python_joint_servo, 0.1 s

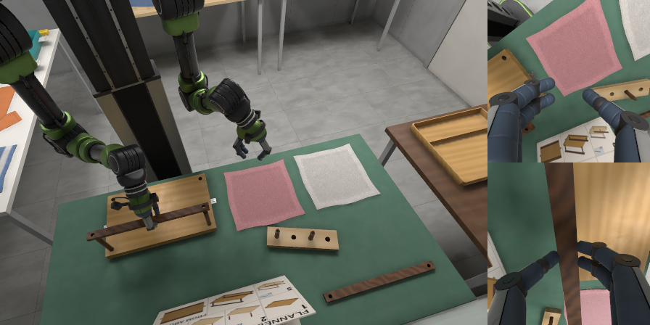R joints -33 -11 124 153 82 39, 396 -74 974, 0 0 -100, -98 18 0, 21, tips 0 -20 145, 12 18 146, -12 18 146. L joints 5 -12 143 -24 -96 -151, 374 294 1068, 0 0 -100, 72 70 0, 36, tips 0 27 145, 12 -26 147, -12 -26 146. Torso joints 732. Base. Camera 875 56 1773, -55 23 -80, 43 90 -4
right.servo_j([-0.577, -0.200, 2.171, 2.679, 1.439, 0.689])
right.gripper.move(0.021)
right.move_thumb(0.000, -0.020, 0.145)
right.move_index(0.012, 0.018, 0.146)
right.move_middle(-0.012, 0.018, 0.146)
left.servo_j([0.096, -0.216, 2.488, -0.417, -1.678, -2.642])
left.gripper.move(0.036)
left.move_thumb(0.000, 0.027, 0.145)
left.move_index(0.012, -0.026, 0.147)
left.move_middle(-0.012, -0.026, 0.146)
torso.move(0.732)
base.move(0.000, 0.000, 0.000)

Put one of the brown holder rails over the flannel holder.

right.servo_j([-0.584, -0.211, 2.152, 2.675, 1.417, 0.708])
right.gripper.move(0.006)
right.move_thumb(0.000, -0.008, 0.141)
right.move_index(0.012, 0.010, 0.143)
right.move_middle(-0.012, 0.005, 0.141)
left.servo_j([0.096, -0.215, 2.487, -0.417, -1.678, -2.642])
left.move_index(0.012, -0.026, 0.146)
